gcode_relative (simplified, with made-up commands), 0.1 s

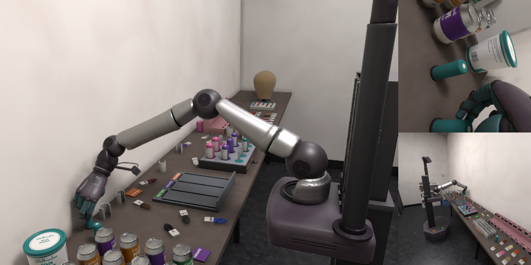R 726 167 52, 41 11 -91, -26 97 0, 22, tips 15 27 124, 24 64 125, 7 63 125, -10 40 66, -21 39 60. Base. Camera 55 900 642, 33 -89 -33, -94 -34 -3

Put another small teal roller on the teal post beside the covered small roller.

G91 G1 X0.0 Y0.0 Z0.0 A0.0 B0.0 C0.0 S18.6
M100 (thumb) 0.0 -3.4 0.1
M100 (index) 0.0 -2.0 0.1
M100 (middle) -1.0 3.7 0.2
